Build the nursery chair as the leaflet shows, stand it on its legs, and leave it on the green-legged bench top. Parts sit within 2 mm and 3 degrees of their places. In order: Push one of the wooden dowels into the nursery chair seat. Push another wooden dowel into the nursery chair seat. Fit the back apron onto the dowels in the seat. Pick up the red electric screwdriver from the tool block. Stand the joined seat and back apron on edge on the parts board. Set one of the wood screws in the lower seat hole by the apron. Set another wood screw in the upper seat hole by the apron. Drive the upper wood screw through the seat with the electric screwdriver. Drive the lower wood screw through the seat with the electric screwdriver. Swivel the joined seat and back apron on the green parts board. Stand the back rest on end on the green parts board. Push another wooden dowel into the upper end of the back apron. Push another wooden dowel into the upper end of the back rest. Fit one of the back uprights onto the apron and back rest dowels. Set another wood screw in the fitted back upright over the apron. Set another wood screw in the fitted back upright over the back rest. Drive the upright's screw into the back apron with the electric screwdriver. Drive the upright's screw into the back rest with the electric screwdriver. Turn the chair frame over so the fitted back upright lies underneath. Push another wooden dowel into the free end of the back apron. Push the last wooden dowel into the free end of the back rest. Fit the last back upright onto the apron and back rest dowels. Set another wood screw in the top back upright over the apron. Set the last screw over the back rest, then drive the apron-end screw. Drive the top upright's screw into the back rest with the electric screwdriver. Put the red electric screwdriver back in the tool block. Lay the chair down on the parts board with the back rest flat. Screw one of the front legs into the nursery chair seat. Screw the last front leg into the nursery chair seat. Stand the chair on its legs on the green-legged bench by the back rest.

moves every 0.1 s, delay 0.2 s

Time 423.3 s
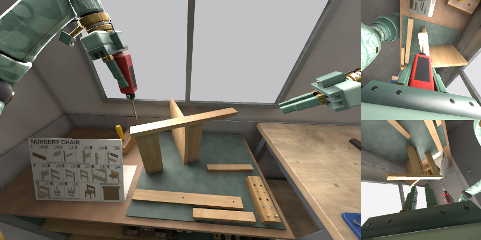C536 R574548328429564530454490412020e626548250 L459533343528596499506499600042e398522306 E516537

B498497527
B497496538
B496494548
B496493557
B495492565
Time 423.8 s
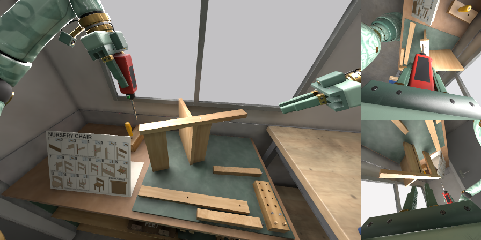C536 R574548328429564529454490412020e627548248 L459533343528596499506499600042e400522308 E516537

B495492572
B495491577
B495491580
B494490581
B494490582
